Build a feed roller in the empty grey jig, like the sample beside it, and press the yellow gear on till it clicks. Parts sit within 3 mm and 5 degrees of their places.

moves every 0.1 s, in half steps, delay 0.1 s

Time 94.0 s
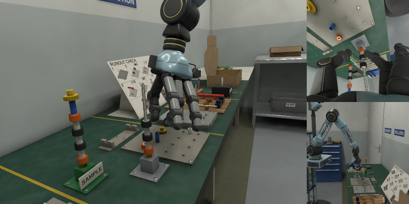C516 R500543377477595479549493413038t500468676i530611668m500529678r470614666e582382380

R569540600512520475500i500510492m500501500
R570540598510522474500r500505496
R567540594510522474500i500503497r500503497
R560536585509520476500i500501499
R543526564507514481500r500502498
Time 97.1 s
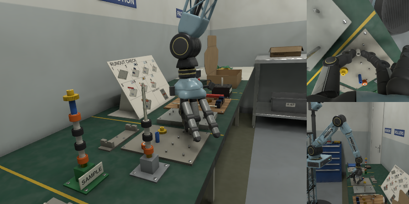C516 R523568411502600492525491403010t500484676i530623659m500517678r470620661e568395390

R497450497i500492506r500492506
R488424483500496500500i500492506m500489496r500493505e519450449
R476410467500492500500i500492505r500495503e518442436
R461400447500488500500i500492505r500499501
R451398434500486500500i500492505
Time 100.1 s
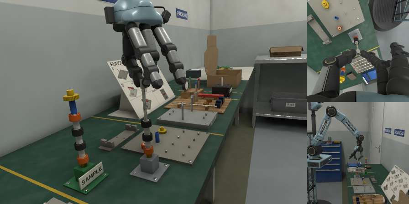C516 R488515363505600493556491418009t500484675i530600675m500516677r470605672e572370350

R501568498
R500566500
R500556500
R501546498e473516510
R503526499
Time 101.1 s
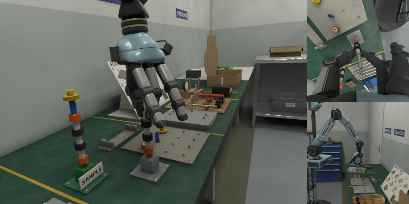C516 R488533362505600493556492418009t500484675i530600675m500516677r470605672e561377358

Rt500505498m500492497r500502499
R500502500t500502499m500497499r500501500
R500504500t500499500m500501500
R504502502
R517498512500498500500t500499500m500501500
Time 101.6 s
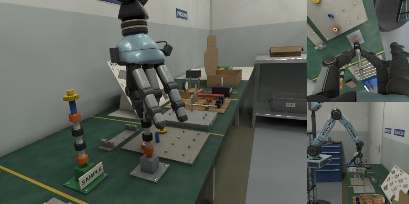C516 R488534363505600493556492418012t500483675i530600675m500518678r470605672e561377358

R533494524502496501500t500499500
R542498543502492501500t500496500i500502499m500503500r500502499
R541506559502490501500t500492500i500512493m500507500r500509494
R523522574500490500500t500489500i500515491m500510500r500514489
R499538583500492500500t500487500i500513491m500512500r500510492
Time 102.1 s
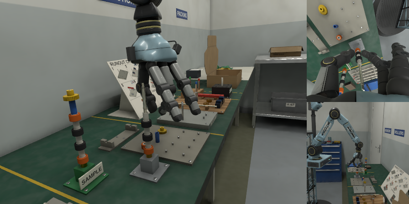C516 R496534372504600494561493421021t500478676i530606671m500522678r470610669e566376360

R479556585502492501500t500487500i500509493m500512500r500505496
R466568575502490501500t500489500i500508493m500510500r500513489
R458574549502490501500i500509492m500506500r500513489
R454576523504492502500i500507494r500510491
R459562503504492502500t500498500
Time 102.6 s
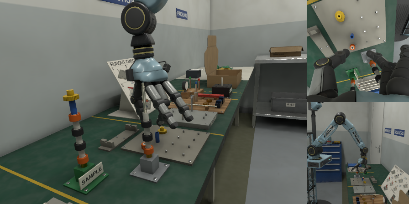C516 R489550390505600494567493426051t500463676i530621659m500537678r470621660e559389376

R471542496r500505496
R485520493501498503500r500503497
R495506496
Rr500505496
Rr500505496
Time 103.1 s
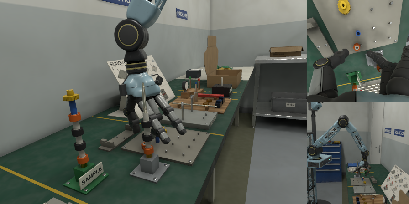C516 R484558390504600496570494428052t500461676i530625657m500537678r470620661e551396380

hold
hold
hold
R500512500t500503500m500497500
R500526500t500505500m500496500
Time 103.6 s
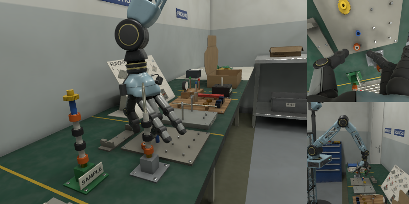C516 R484558390504600496570494428052t500462676i530625657m500537678r470625657e550396380

R500538500m500496500
R500542500t500505500m500496500e472522505
R499536502t500505500m500496500e475520502
R500526500t500505500m500496500e481516502
R502514501t500505500m500496500e492508503
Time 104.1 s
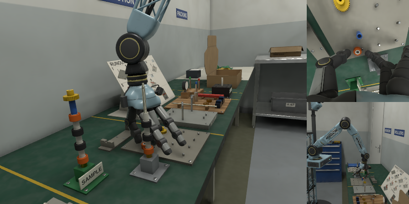C516 R484568390504600495570494428038t500469676i530625657m500530678r470625657e545402382

Rt500504500m500496500e497502501
Rt500504500m500496500
Rt500504500m500496500
Rt500504500m500496500
Rt500504500m500496500
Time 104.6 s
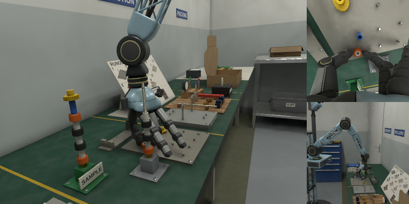C516 R484568390503600496570495428028t500473675i530625657m500525678r470625657e545402381

Rt500504500m500496500
Rt500504500m500496500
Rt500501500m500501500
Rt500501500i500499501m500496499r500499501
R500498500t500504498i500494505m500491497r500496503
R500482500t500506498i500493506m500488496r500493506
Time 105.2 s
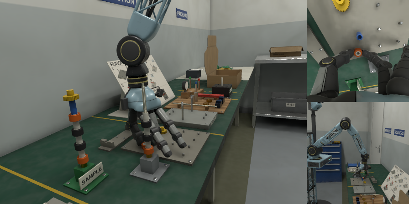C516 R484568390503600496570495428023t500476676i530624657m500522678r470624657e545402381

R500458500i500492506r500493506
R501428503t500507498i500492506r500492506
R500408504i500492506r500492506
R498390510500502500500i500492505r500492506
R498380514500504500500i500492505r500492505
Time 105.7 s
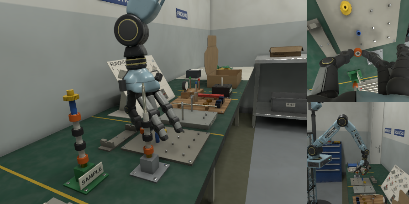C516 R484552390503600496570495428020t500477675i530612667m500521677r470613667e552394378

R499376517i500492505r500492505
R498376514499504497500i500492505
R498378508499504497500i500492505r500494503
R499380497498506499500i500493504
R505392476498506499500r500495502
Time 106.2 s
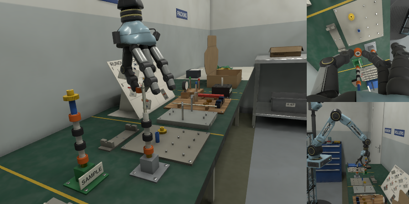C516 R484520393504600496567495426020t500477675i530600674m500521677r470602673e567380369

R506410452500508500500i500498501r500495502
R511434424500510500500i500499500r500495502
R513452405498512499500
R516472397499510497500
R514484403499510497500i500498501
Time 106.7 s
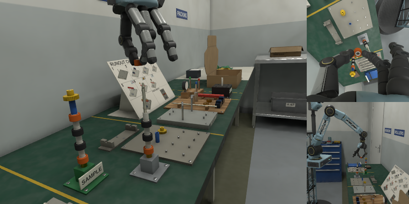C516 R486501377503600496560495420020t500477675i530596676m500521677r470596676e576369352

R511492424498508499500
R508494449
R505498476498502499500
hold
hold
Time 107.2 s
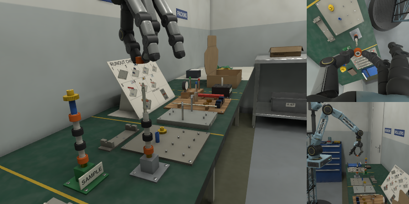C516 R489499362503600496556494417020t500477675i530595677m500521677r470596676e580365342

hold
hold
hold
hold
R499518502
R499536502
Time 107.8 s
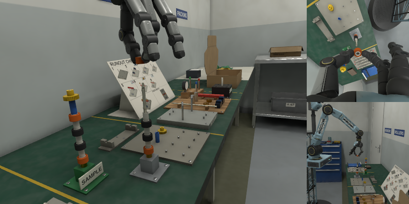C516 R488500362504600495556494418020t500477675i530595677m500521677r470595676e579365342

R499548502
R501546503
R501536503
R500532500e484506506
R501534498
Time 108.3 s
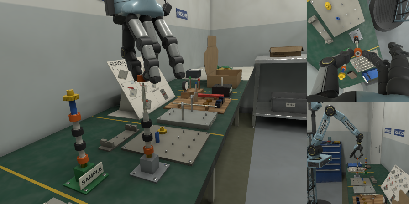C516 R488510363504600495556494418020t500477675i530594677m500521677r470595676e575368348

R501544498
R499554502
R500562500
R501556498
R501544498
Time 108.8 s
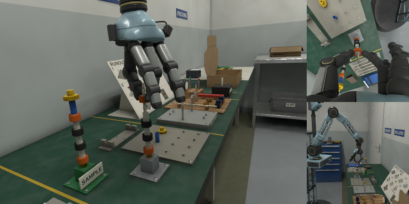C516 R488525362504600495556494418020t500477675i530594677m500521677r470595676e566373354

R500524500
hold
hold
hold
R500502500t500505498m500493498
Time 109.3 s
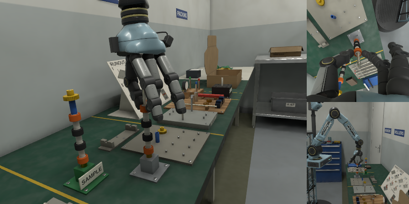C516 R488528362504600495556494418020t500477675i530594677m500521677r470595676e565374355

R500504500t500502499m500497499
Rt500499500m500501500
R503504503
R515512516t500499500
R529524533t500499500m500501500
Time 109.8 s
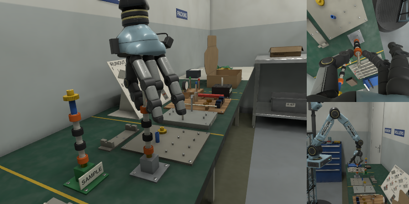C516 R489529363504600495556494418023t500476675i530594677m500523678r470595676e564374355

R544542558498500499500t500496500m500503500
R551556576t500493500i500511494m500507500r500511494
R542566592498500499500t500492500i500517491m500507500r500517491
R523570599i500523486r500517490
R495568597498500499500i500516489r500515490
